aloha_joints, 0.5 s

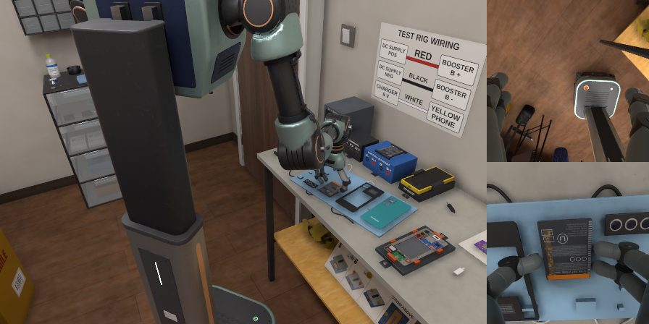R joints -6 14 87 14 -81 -63, 376 -327 28, 0 0 -100, 47 88 0, 53, tips 0 -35 133, 12 34 133, -12 34 134. L joints 26 11 87 11 -114 89, 540 308 251, 0 0 -100, 0 -100 0, 126, tips 0 75 145, 12 -74 147, -12 -74 147. Torso joints 905. Base. Camera -626 -538 775, 74 41 -54, 45 -89 -6
[0.462, 0.193, 1.523, 0.189, -1.987, 1.561, 1.00, 0.000, 0.075, 0.145, 0.012, -0.074, 0.147, -0.012, -0.074, 0.147, -0.103, 0.246, 1.514, 0.248, -1.415, -1.100, 0.42, 0.000, -0.035, 0.133, 0.012, 0.034, 0.133, -0.012, 0.034, 0.134, 0.905, 0.000, 0.000, 0.000]

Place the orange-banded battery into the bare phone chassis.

[0.462, 0.193, 1.524, 0.189, -1.987, 1.561, 1.00, 0.000, 0.075, 0.145, 0.012, -0.074, 0.147, -0.012, -0.074, 0.147, -0.095, 0.237, 1.474, 0.241, -1.383, -1.109, 0.42, 0.000, -0.035, 0.133, 0.012, 0.034, 0.133, -0.012, 0.034, 0.134, 0.905, 0.000, 0.000, 0.000]
